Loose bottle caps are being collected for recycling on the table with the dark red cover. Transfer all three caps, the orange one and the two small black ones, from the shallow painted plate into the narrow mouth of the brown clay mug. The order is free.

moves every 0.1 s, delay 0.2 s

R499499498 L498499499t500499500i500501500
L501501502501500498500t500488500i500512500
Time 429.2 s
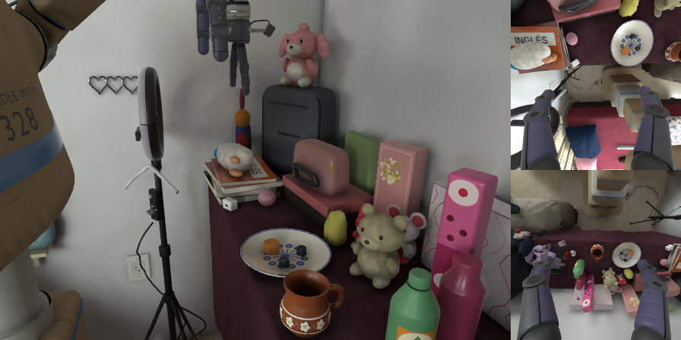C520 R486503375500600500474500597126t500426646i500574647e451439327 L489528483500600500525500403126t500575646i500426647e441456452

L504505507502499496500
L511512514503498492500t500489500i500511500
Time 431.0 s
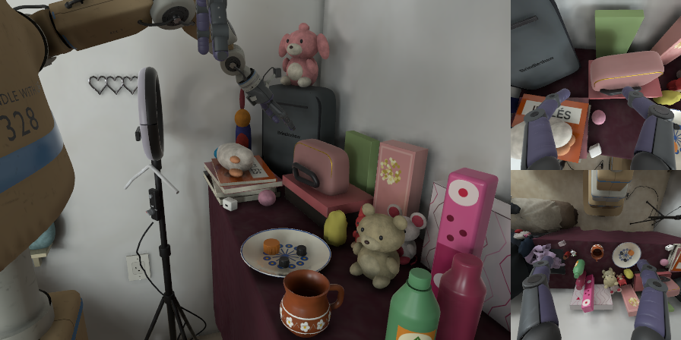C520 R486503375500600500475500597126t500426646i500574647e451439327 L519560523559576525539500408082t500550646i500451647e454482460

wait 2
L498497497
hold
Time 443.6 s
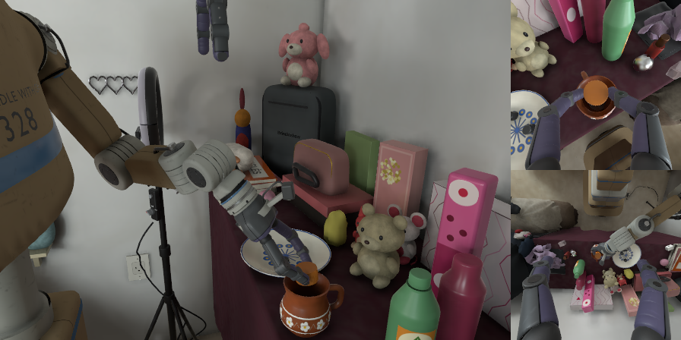C520 R486503374500600500475500597126t500426646i500574647e451439327 L520594388566573485478500402032t500525646i500476646e429563440

L498502500t500498499i500504499
Lt500501500i500499500
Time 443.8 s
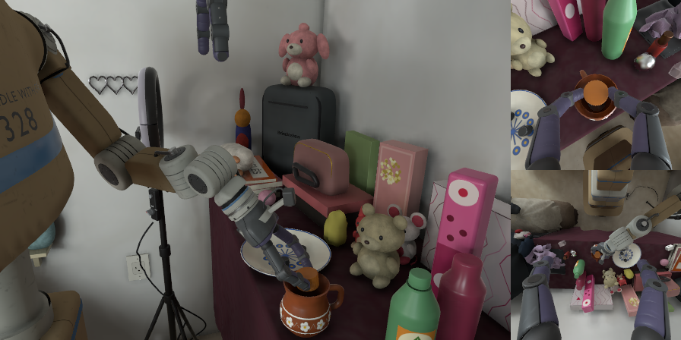C520 R486503374500600500475500597126t500426646i500574647e451439327 L520596388566573485478500402032t500525646i500476646e429563440

L499499500t500503500i500497500
Lt500503500i500496500
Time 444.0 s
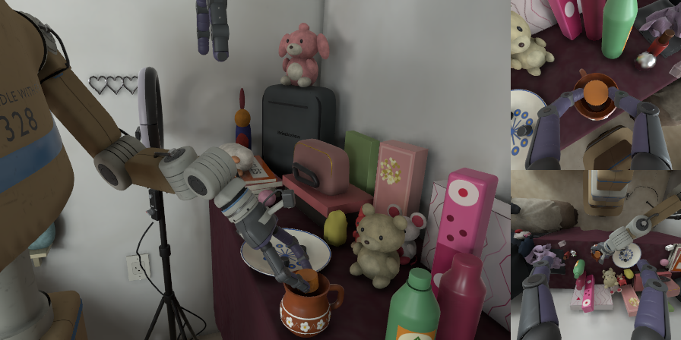C520 R486503374500600500475500597126t500426646i500574647e451439327 L520596388566573485478500402034t500526646i500476647e429563440

hold
hold
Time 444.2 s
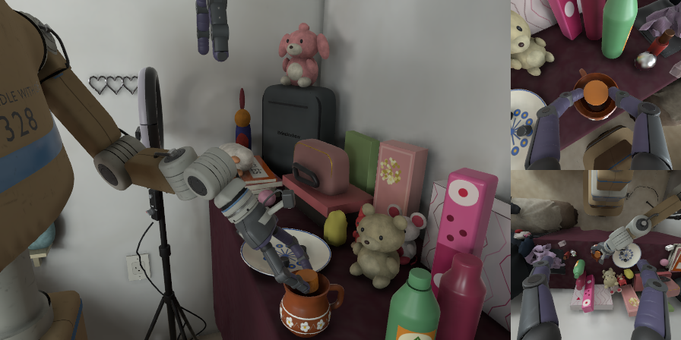C520 R486503374500600500475500597126t500426646i500574647e451439327 L520596388566573485478500402037t500528646i500474647e429563440

Lt500501500
Li500499500
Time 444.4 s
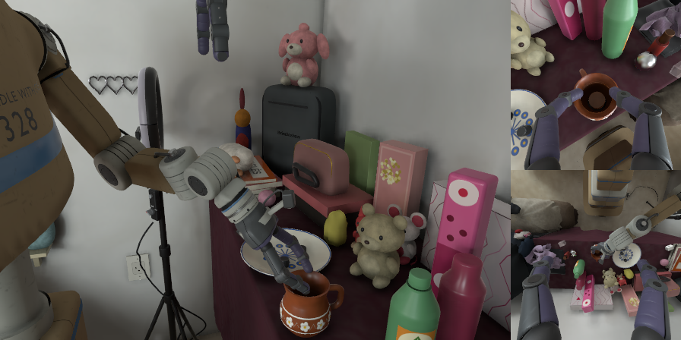C520 R486503374500600500475500597126t500426646i500574647e451439327 L520596388566573485478500402040t500529646i500472647e429563440

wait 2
L499492502
L498485507t500499500i500501500
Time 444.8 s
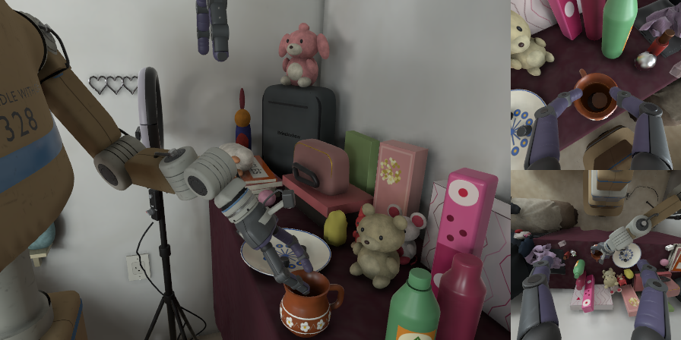C520 R486503374500600500475500597126t500426646i500574647e451439327 L520596388566573485478500402041t500529646i500471647e429563440

L496482522500497502500t500496499i500506499
L495484536501495505500t500499500i500501500
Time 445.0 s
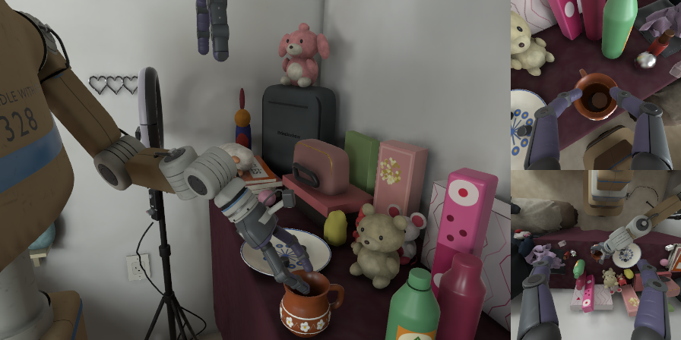C520 R486503374500600500475500597126t500426646i500574647e451439327 L520594389566573485478500403042t500529646i500471647e429563440

L494491545501494505500t500496499i500505499
L493497550501494505500t500500501i500499500
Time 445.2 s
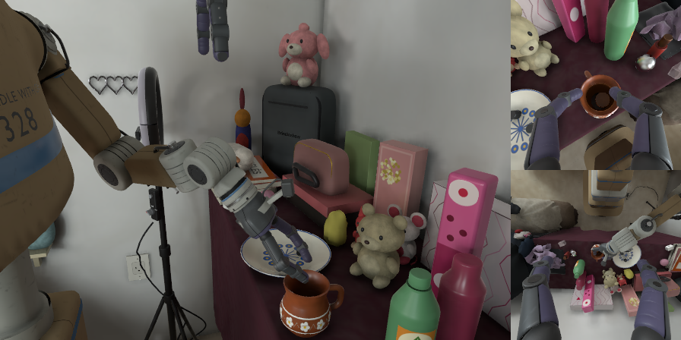C520 R486503374500600500475500597126t500426646i500574647e451439327 L519591394565575487480500402037t500527646i500474646e427564441

L493504551501494505500
L494510550501494506500
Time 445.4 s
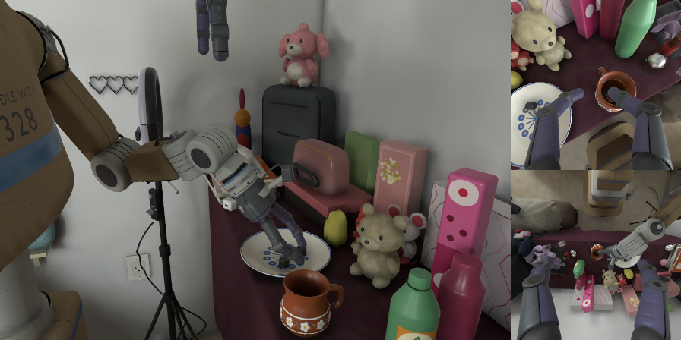C520 R486503374500600500475500597126t500426646i500574647e451439327 L518590404563577490484500401035t500526645i500475646e424566443

L494518547501495505500
L494524541501496504500
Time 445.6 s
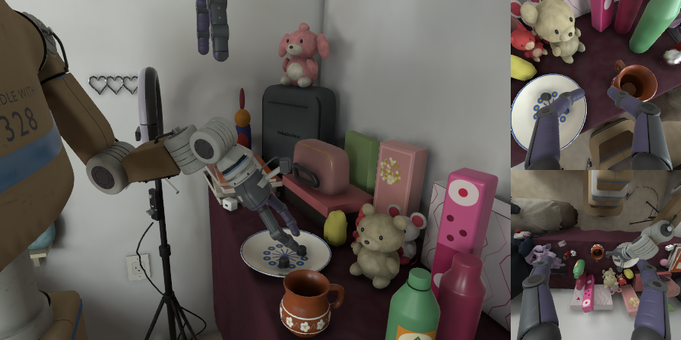C520 R486503375500600500475500597126t500426646i500574647e451439327 L516591415560580492488499401036t500527646i500474646e421568443

L495528533501497502500e491504514
L497526523
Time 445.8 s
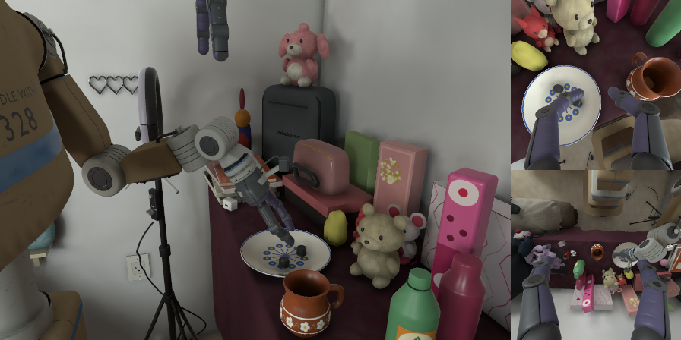C520 R486503375500600500475500597126t500426646i500574647e451439327 L515596425557582494492499400037t500527646i500474646e418569444

L497520514
L498511507
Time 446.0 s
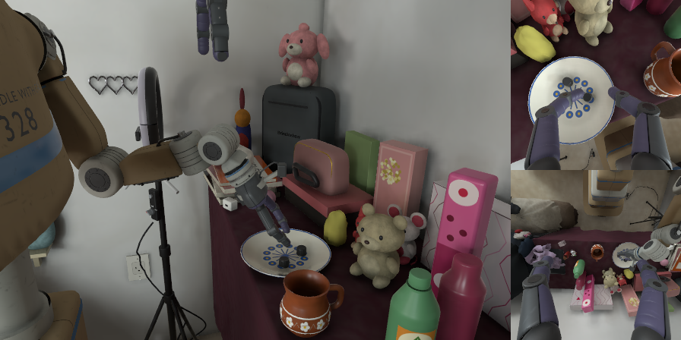C520 R486503375500600500475500597126t500426646i500574647e451439327 L514602431556582496493500400037t500527646i500474646e416570447

L499504502
L499500500
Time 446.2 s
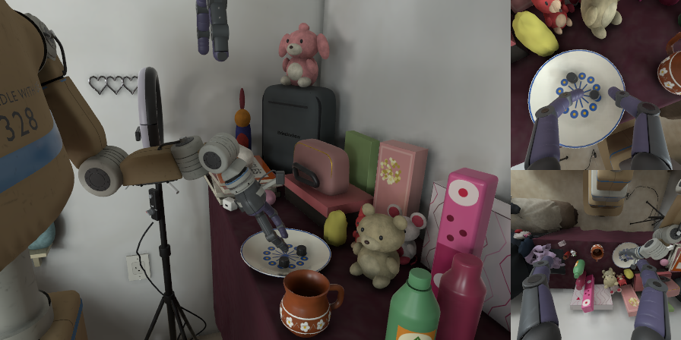C520 R486503375500600500475500597126t500426646i500574647e451439327 L514606434556582496493500400037t500527646i500474646e415570448

hold
hold
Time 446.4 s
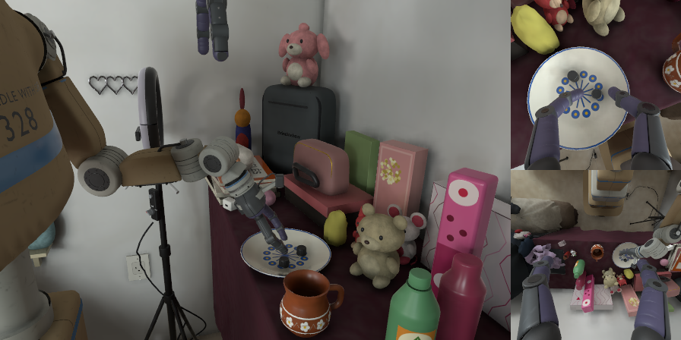C520 R486503375500600500475500597126t500426646i500574647e451439327 L514607434556582496494500400037t500527646i500474646e415570449

L499505499
L499512499
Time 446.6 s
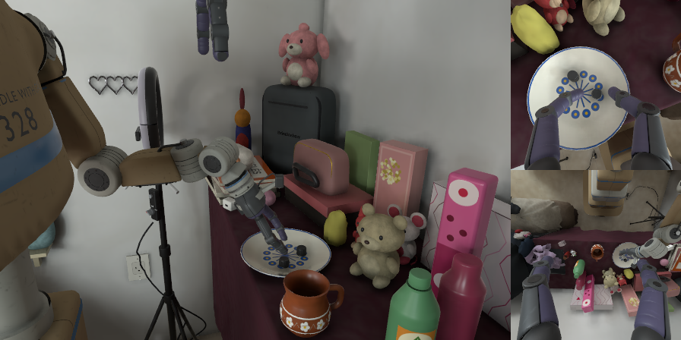C520 R486503375500600500475500597126t500426646i500574647e451439327 L514607434557582496494500400037t500527646i500474646e415570449

L499519499
L499521499t500496500i500503501
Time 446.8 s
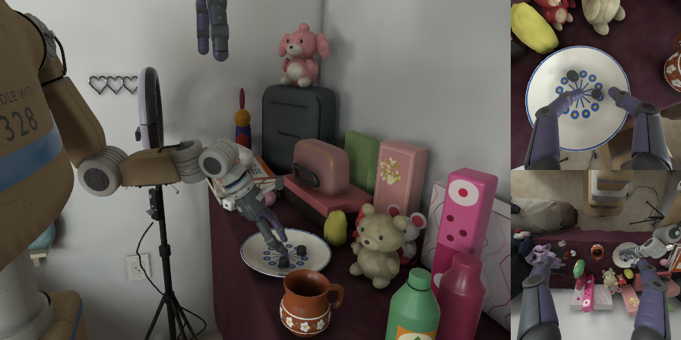C520 R486503375500600500475500597126t500426646i500574647e451439327 L514610434556582496494500400037t500527646i500474646e415571449

L499517500t500495499i500504500
L498511499t500497499i500503500
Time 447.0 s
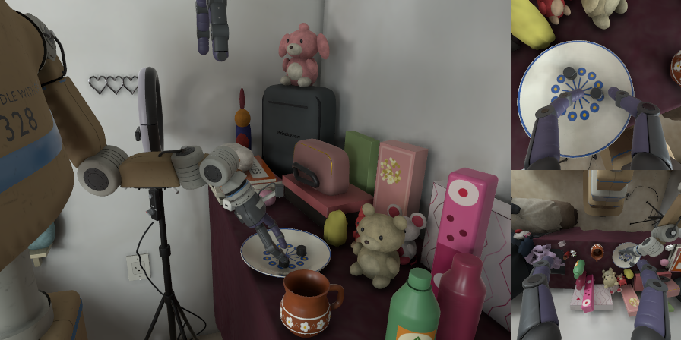C520 R486503375500600500475500597126t500426646i500574647e451439327 L514615434556582496494500400036t500526646i500474646e414571450

L498505499t500496499i500504499
Lt500501500i500501500
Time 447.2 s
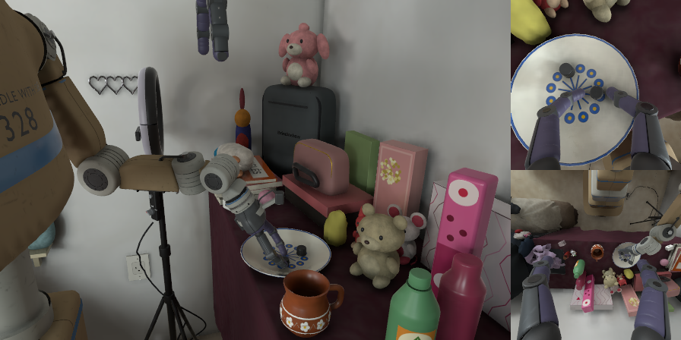C520 R486503375500600500475500597126t500426646i500574647e451439327 L514618434556582496494500400030t500523646i500476646e414571450

hold
Lt500496501i500504501
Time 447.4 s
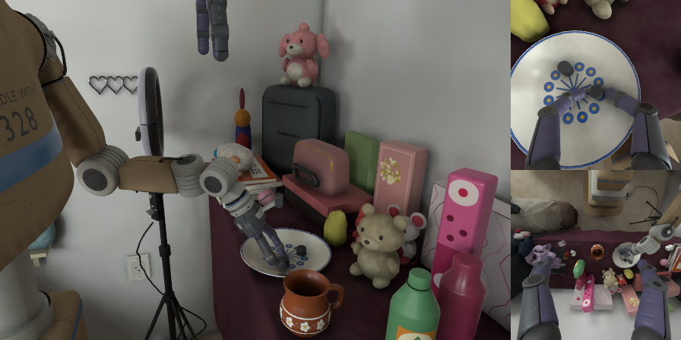C520 R486503375500600500475500597126t500426646i500574647e451439327 L514618434557582496494500400028t500522646i500478646e414571450

Lt500496500
Lt500495500i500505500
Lt500495500i500506500
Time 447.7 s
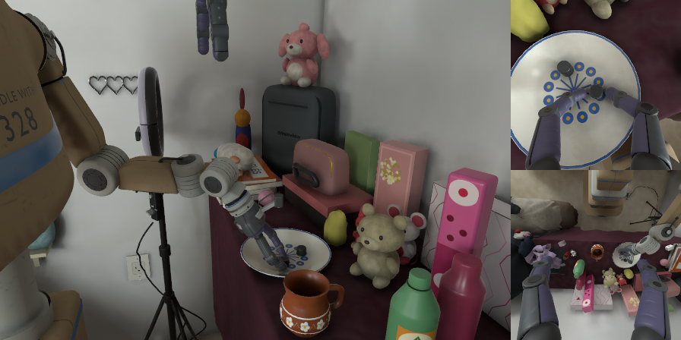C520 R486503375500600500475500597126t500426646i500574647e451439327 L514618434557582496494500400026t500521646i500479647e414571450

Lt500495500i500506500
Lt500498499i500505498
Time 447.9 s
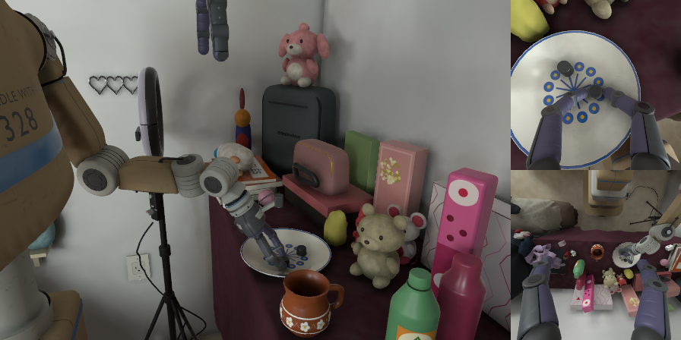C520 R486503375500600500475500597126t500426646i500574647e451439327 L514618434557582496494500400021t500519646i500481647e414571450

Lt500495497i500510495
Lt500492496i500514494
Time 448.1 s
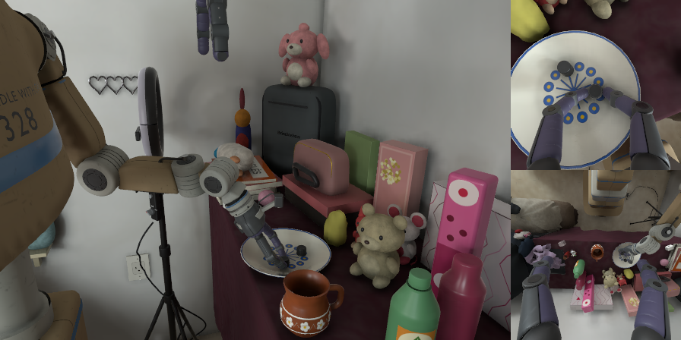C520 R486503375500600500475500597126t500426646i500574647e451439327 L514618434557582496494500400020t500518647i500482648e414571450

hold
Lt500491497
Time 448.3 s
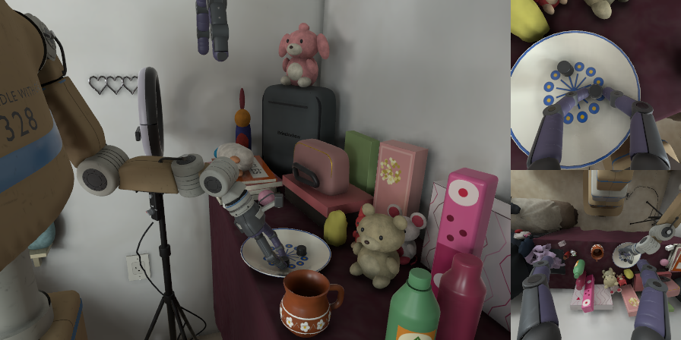C520 R486503375500600500475500597126t500426646i500574647e451439327 L514618434557582496494500400019t500518646i500483646e414571450

hold
hold
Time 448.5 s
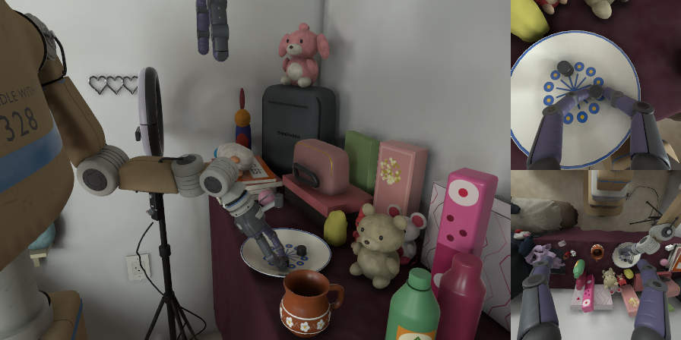C520 R486503375500600500475500597126t500426646i500574647e451439327 L514618434557582496494500400018t500518646i500483646e414571450

L500491500
L500483499
L499470497
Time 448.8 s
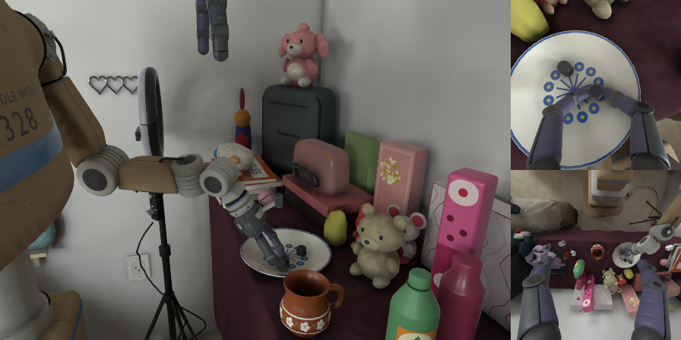C520 R486503375500600500475500597126t500426646i500574647e451439327 L514617434556582496494500400018t500518646i500483646e414571450

L499459495
L500453487
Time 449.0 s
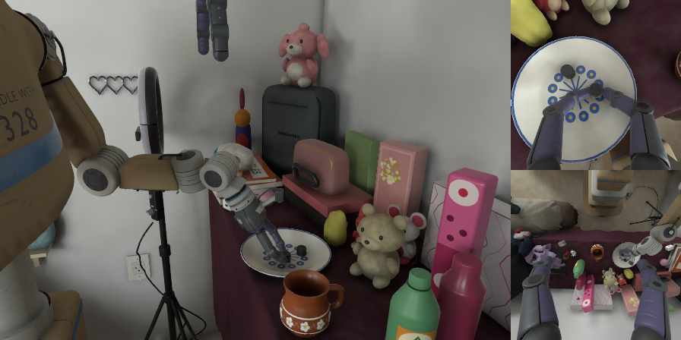C520 R486503375500600500475500597126t500426646i500574647e451439327 L514612434557582496494500400017t500517646i500484646e414571449

L501455479501501500500
L502463468500504498500
